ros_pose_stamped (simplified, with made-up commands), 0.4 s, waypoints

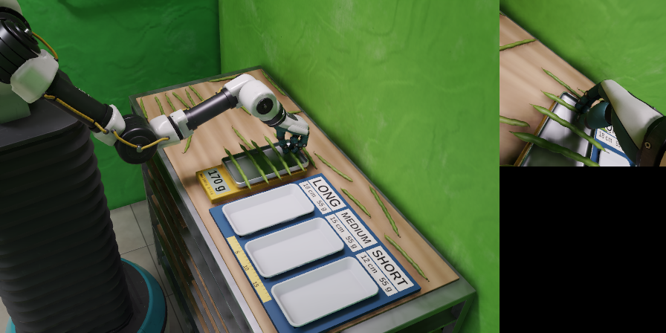R 617 -316 69, 0 0 -100, 100 -10 0, 6, tips 15 35 126, 25 56 126, 6 57 126, -10 40 66, -22 39 59. Base. Camera -47 -1241 966, 38 66 -65, 86 -50 0
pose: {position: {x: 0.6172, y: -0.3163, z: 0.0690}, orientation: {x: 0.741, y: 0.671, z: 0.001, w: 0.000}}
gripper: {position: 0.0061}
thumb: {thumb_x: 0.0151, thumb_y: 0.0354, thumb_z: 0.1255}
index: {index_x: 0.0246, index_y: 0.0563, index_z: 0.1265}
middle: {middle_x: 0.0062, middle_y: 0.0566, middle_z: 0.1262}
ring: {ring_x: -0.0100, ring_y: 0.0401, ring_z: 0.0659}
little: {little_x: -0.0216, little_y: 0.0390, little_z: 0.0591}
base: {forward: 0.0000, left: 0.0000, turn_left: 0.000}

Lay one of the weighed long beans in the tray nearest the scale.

pose: {position: {x: 0.6074, y: -0.3245, z: 0.0868}, orientation: {x: 0.776, y: 0.631, z: 0.001, w: -0.001}}
gripper: {position: 0.0000}
thumb: {thumb_x: 0.0152, thumb_y: 0.0395, thumb_z: 0.1247}
index: {index_x: 0.0233, index_y: 0.0553, index_z: 0.1250}
middle: {middle_x: 0.0061, middle_y: 0.0565, middle_z: 0.1248}
ring: {ring_x: -0.0100, ring_y: 0.0406, ring_z: 0.0630}
little: {little_x: -0.0206, little_y: 0.0390, little_z: 0.0576}
base: {forward: -0.0001, left: 0.0001, turn_left: 0.000}
